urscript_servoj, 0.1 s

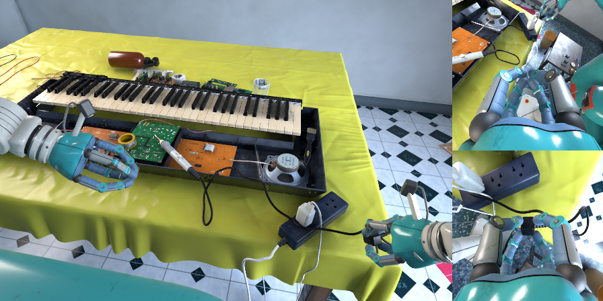R joints -21 82 35 124 -83 64 -46, 392 -433 61, 47 34 -81, -24 -84 -49, 26, tips 0 -19 123, 21 0 123, 0 20 123, -20 0 122. L joints 58 46 -23 137 -97 68 -15, 361 38 178, 15 -85 -50, -34 -52 79, 8, tips 0 11 123, 10 0 123, 0 -10 123, -10 0 123. Torso joints 250. Camera 36 -194 559, 74 13 -66, 18 -98 2
servoj([-0.3721, 1.4320, 0.6158, 2.1646, -1.4482, 1.1101, -0.7952]) # right
rq_move(203) # right
set_thumb([0.000, -0.019, 0.123]) # right
set_index([0.021, 0.000, 0.123]) # right
set_middle([0.000, 0.020, 0.123]) # right
set_ring([-0.020, 0.000, 0.122]) # right
servoj([1.0158, 0.7954, -0.4011, 2.3930, -1.6881, 1.1906, -0.2632]) # left
rq_move(240) # left
set_thumb([0.000, 0.011, 0.123]) # left
set_index([0.010, 0.000, 0.123]) # left
set_middle([0.000, -0.010, 0.123]) # left
set_ring([-0.010, 0.000, 0.123]) # left
set_torso([0.250])

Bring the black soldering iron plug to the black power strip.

servoj([-0.3862, 1.3406, 0.6254, 2.1794, -1.4662, 1.0642, -0.8575]) # right
rq_move(233) # right
set_thumb([0.000, -0.011, 0.120]) # right
set_index([0.011, 0.000, 0.119]) # right
set_middle([0.000, 0.009, 0.119]) # right
set_ring([-0.010, 0.000, 0.119]) # right
servoj([1.0166, 0.7951, -0.4015, 2.3934, -1.6887, 1.1910, -0.2621]) # left
set_middle([0.000, -0.011, 0.123]) # left
